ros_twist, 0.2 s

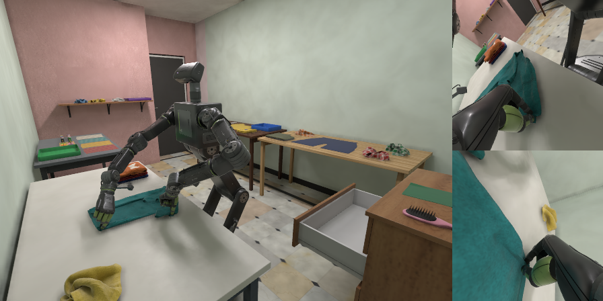R 590 124 794, 46 0 -89, 0 100 1, 0, tips 15 40 122, 16 55 124, 6 45 63, -10 43 56, -22 42 51. L 300 211 796, 10 0 -100, 12 99 1, 0, tips 14 -41 125, 16 -54 126, 6 -45 63, -10 -43 56, -22 -42 51. Base. Camera 642 1142 1370, -57 -78 -27, -81 59 -2

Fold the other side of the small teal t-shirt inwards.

right_twist: {linear: {x: -0.003, y: -0.004, z: 0.014}, angular: {x: 0.07, y: 0.00, z: 0.05}}
right_gripper: {position: 0.000}
right_thumb: {thumb_x: 0.000, thumb_y: 0.000, thumb_z: 0.000}
right_index: {index_x: 0.000, index_y: 0.000, index_z: 0.000}
right_middle: {middle_x: 0.000, middle_y: 0.000, middle_z: 0.000}
right_ring: {ring_x: 0.000, ring_y: 0.000, ring_z: 0.000}
right_little: {little_x: 0.000, little_y: 0.000, little_z: 0.000}
left_twist: {linear: {x: -0.001, y: -0.010, z: 0.029}, angular: {x: 0.02, y: 0.01, z: 0.04}}
left_gripper: {position: 0.000}
left_thumb: {thumb_x: 0.000, thumb_y: 0.000, thumb_z: 0.000}
left_index: {index_x: 0.000, index_y: 0.000, index_z: 0.000}
left_middle: {middle_x: 0.000, middle_y: 0.000, middle_z: 0.000}
left_ring: {ring_x: 0.000, ring_y: 0.000, ring_z: 0.000}
left_little: {little_x: 0.000, little_y: 0.000, little_z: 0.000}
cmd_vel: {linear: {x: 0.000, y: 0.000}, angular: {z: 0.00}}
